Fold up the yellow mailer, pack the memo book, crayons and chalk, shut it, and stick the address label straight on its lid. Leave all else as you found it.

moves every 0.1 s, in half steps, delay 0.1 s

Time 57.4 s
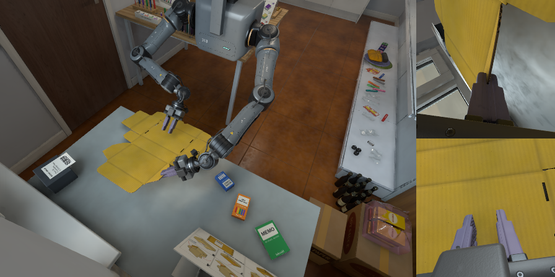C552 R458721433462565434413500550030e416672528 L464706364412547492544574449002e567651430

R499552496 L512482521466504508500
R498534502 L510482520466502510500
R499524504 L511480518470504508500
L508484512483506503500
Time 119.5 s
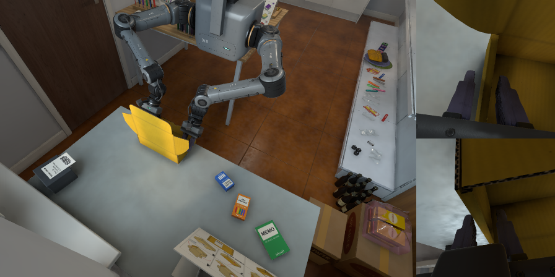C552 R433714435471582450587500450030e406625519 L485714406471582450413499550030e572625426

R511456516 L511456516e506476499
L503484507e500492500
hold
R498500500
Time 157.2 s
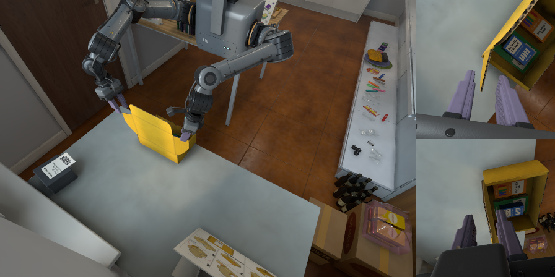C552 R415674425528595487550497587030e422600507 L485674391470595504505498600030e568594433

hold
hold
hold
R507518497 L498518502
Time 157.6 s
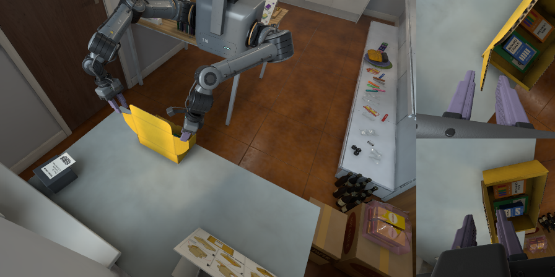C552 R415674425528595487550497587030e422600508 L485674391470595504505498600030e568594433

R513536494500502500500 L493536503
R517544495498504502500 L491544502
R515540495498502502470 L489540502500500502470
R507524495 L494526501
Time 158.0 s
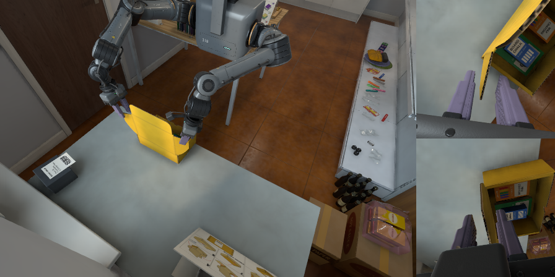C552 R417682424527595486551498586030e420603508 L484681391470595504505498600030e566597432

R503508496
R500500498500502500500
hold
R500500502
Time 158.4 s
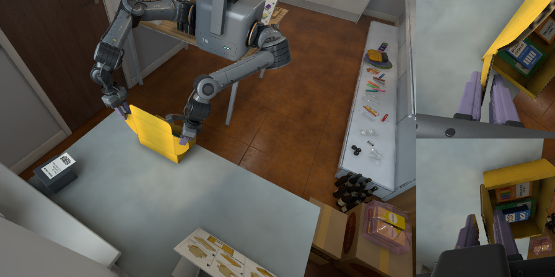C552 R418684424527595486552498586016e420605508 L484684391470595503505498600009e566599431

hold
hold
R500500502500502500500 L500500502500496500500
R505500507498520502500 L500500508498484500500
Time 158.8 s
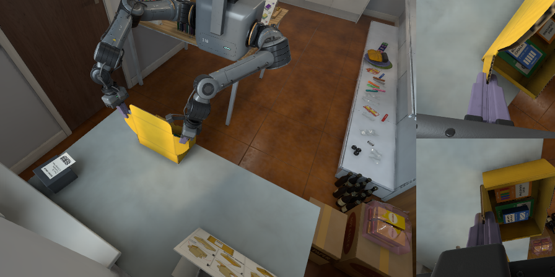C552 R418684424527595486552498586002e420605508 L484684391470595503505498600002e567599431

R509500514498538502500 L502500513496470501500
R511500516496544501500 L501500516496462501500
R511500514496546501500 L501500516498462502500
R512500512496548501500 L499502516498462502500
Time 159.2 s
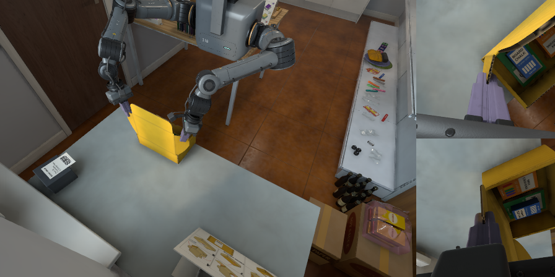C552 R420684427520595477573501568002e411606516 L484684394469595493481501598002e571599430

R514500511494548501500e473504532 L499502516495462503500
R515502509494546499500e481502525 L499502516497462504500
R515502509496546499500 L497502516497462504500e496496501
R515500507496548499500 L495502513497462504500e491494502
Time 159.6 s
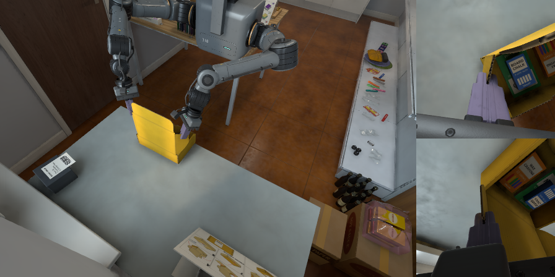C552 R423684429509594467592504538002e405607524 L483684398470593481453503588002e574600430

R517502507494546499500 L495502513497462504500
R517502507494546499500 L495502513497462504500
R517502505494546499500 L495502513499462506500
R516502503494546497500 L494504511499462506500
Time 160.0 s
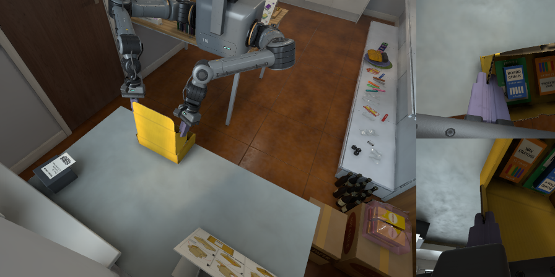C552 R427684431497592462600505503002e403608525 L482684401474592471430502571002e571599430

R516502501494546497500 L494504511499462506500
R516502501494548497500 L492502511499462506500
R515502499494548497500 L494504511497464507500
R515502499494546497500e524492472 L499508514490472510500
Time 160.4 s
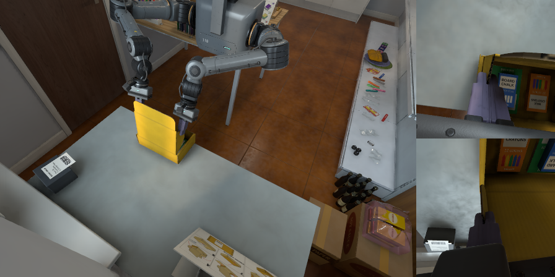C552 R430685431485591461595502467002e406609521 L481685403479590463412500548002e566600431

R514502501493544497500e528480473 L504512519483482513500
R517508509487534502500e517484485 L512518523472492517500
R517514520480522508500e502498498 L517526528466500518500
R517522530471510513500e493512505 L519532530466502518500
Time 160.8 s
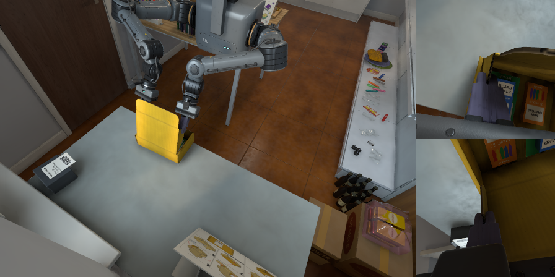C552 R434686431472585456582498443002e410607517 L482687407475581447408496538002e565601431

R515528536468502518500e491516506 L517536528466504516500
R514532535465498522500 L515538525469504514500
R514536531465498524500 L516538521471502515500
R511538527465496524500 L517540518471502513500
